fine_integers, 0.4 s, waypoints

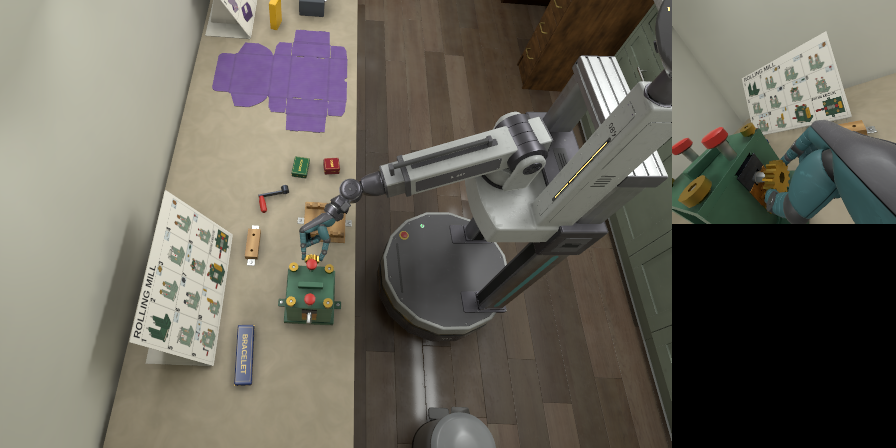R 664 269 118, 4 89 -45, 100 -7 -5, 16, tips 15 20 122, 15 69 123, 7 33 70, -8 29 64, -17 31 57. Base. Camera 688 820 1370, -7 -47 -88, -100 3 6
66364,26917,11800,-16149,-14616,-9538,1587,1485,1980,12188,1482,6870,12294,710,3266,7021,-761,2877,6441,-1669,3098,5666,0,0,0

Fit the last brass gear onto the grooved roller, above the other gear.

66389,27919,11789,-16087,-14720,-9705,92,1727,4429,11491,1896,4486,11705,706,3268,7013,-788,2856,6375,-1615,3096,5742,-2,-2,0
